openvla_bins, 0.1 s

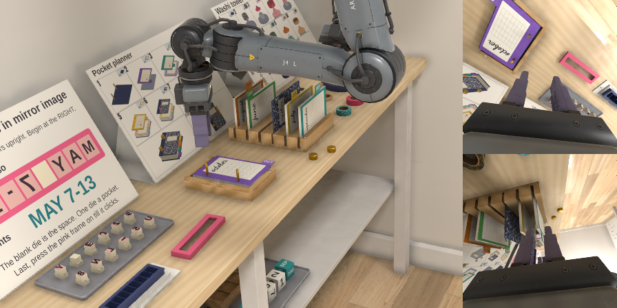R 252 -208 1854, -30 93 -19, 84 17 -52, 19. L -59 -38 1514, 9 90 43, -5 44 -90, 42. Base. Camera 770, -9 -90 -43

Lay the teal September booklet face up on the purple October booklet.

124 136 127 128 126 127 52 128 128 128 128 128 128 114 128 128 128
